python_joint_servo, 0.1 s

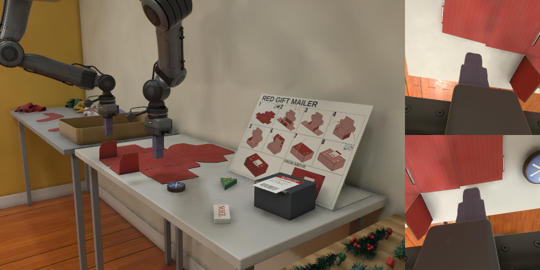R joints 32 46 -86 96 -49 -41 123, 273 -224 85, 0 0 -100, 0 -100 0, 0. L joints -23 4 -5 99 -7 -76 13, 276 220 85, 0 0 -100, 0 -100 0, 0. Torso joints 752. Base. Camera -269 -1239 392, 57 80 -21, 82 -58 0
right.servo_j([0.551, 0.796, -1.499, 1.682, -0.847, -0.712, 2.148])
right.gripper.move(0.000)
left.servo_j([-0.400, 0.066, -0.095, 1.732, -0.114, -1.329, 0.227])
left.gripper.move(0.000)
torso.move(0.752)
base.move(0.000, 0.000, 0.000)

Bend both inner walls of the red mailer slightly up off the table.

right.servo_j([0.582, 0.821, -1.484, 1.577, -0.822, -0.606, 2.049])
left.servo_j([-0.303, 0.039, 0.034, 1.624, -0.188, -1.321, 0.164])
